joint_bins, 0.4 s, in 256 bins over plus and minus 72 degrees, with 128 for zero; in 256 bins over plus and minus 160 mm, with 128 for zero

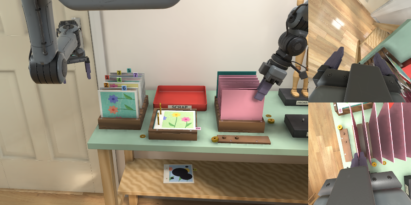R joints 17 86 -65 108 -40 7 13, 257 -397 142, -1 41 -91, 100 1 0, 5. L joints -2 3 8 103 16 -102 7, 410 333 147, 0 0 -100, 50 -87 0, 94. Torso joints 531. Base. Camera -773 -166 599, 90 13 -43, 12 -99 -4

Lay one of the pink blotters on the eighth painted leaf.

130 138 131 140 125 136 143 0 128 128 128 128 128 128 128 255 128 128 128 128
